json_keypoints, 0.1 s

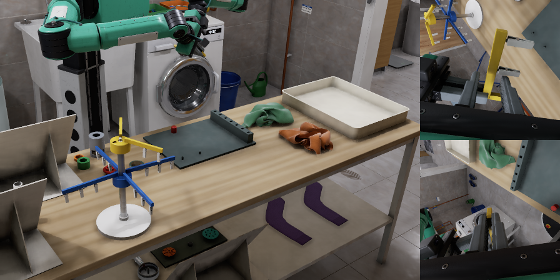R 569 -123 412, 1 77 -64, 0 -64 -77, 7. L 527 -108 415, 27 -64 -72, 1 75 -66, 31. Base. Camera 1459 -1650 1017, -42 77 -48, 87 50 4
{"right": {"points": [567.7, -214.8, 489.2, 568.7, -114.3, 422.3, 568.6, -131.5, 401.8]}, "left": {"points": [495.1, -30.6, 501.6, 527.6, -88.6, 398.5, 527.2, -126.6, 432.3]}, "base": [0.0, 0.0, 0.000]}

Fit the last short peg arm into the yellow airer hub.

{"right": {"points": [567.6, -214.6, 489.6, 568.7, -116.3, 420.0, 568.6, -129.1, 404.7]}, "left": {"points": [494.5, -28.2, 504.6, 527.0, -86.2, 401.5, 526.7, -124.2, 435.3]}, "base": [-0.1, -0.1, 0.000]}
